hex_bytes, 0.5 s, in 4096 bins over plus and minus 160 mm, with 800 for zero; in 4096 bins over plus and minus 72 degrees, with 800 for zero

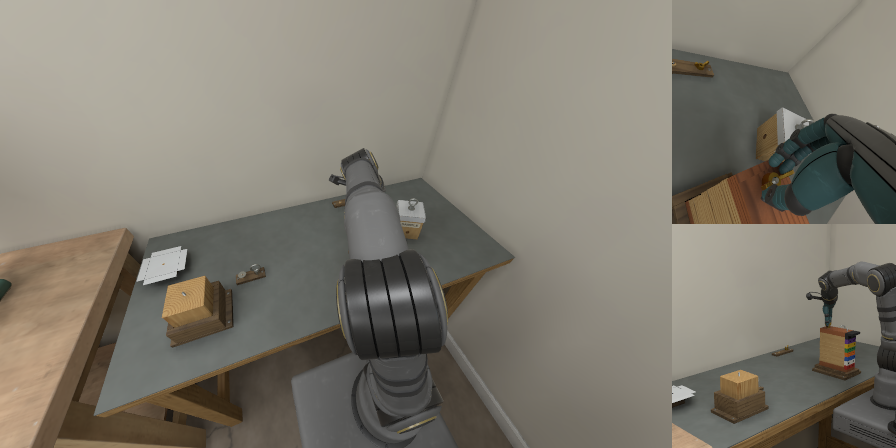R 107 425 499, -1 100 -1, 66 1 75, 18, tips 10 24 104, 20 53 106, 5 56 106. Base. Camera 631, 0 69 72, 100 0 0

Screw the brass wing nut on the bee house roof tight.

7FB8068127F980096AF5E82780A8088008008007FE7EB7FD800800800
